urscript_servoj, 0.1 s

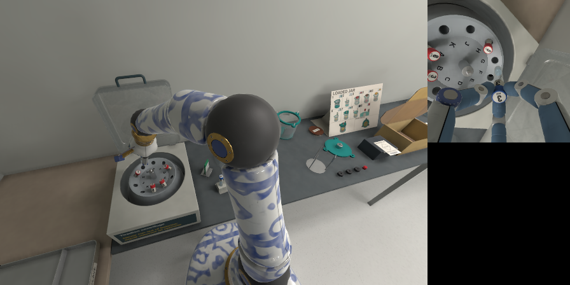R joints -19 14 13 108 -2 29 27, 516 274 261, 39 28 -88, 91 2 41, 14, tips 0 -14 146, 13 8 146, -13 8 146. Torso joints 583. Base. Camera 18 129 770, 68 -20 -71, -28 -96 0
servoj([-0.3277, 0.2522, 0.2222, 1.8799, -0.0286, 0.5140, 0.4697])
rq_move(231)
set_thumb([0.000, -0.014, 0.146])
set_index([0.013, 0.008, 0.146])
set_middle([-0.013, 0.008, 0.146])
set_torso([0.583])
set_base([0.000, 0.000, 0.0000])

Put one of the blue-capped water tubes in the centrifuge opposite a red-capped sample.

servoj([-0.3639, 0.3019, 0.1975, 1.9193, -0.0709, 0.4110, 0.5243])
rq_move(255)
set_thumb([0.000, 0.001, 0.138])
set_index([-0.006, -0.005, 0.133])
set_middle([0.005, -0.002, 0.135])
